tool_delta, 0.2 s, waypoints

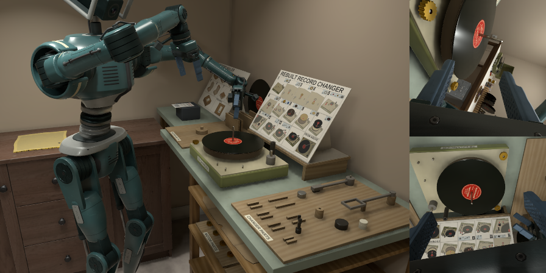R -47 216 1221, 23 96 14, -54 1 84, 110. L 144 417 1463, -15 37 -92, -8 -93 -36, 58. Base. Camera 583, 0 35 94, 100 -1 0

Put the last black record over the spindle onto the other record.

R500500500 L501508453526482510519 B500500500
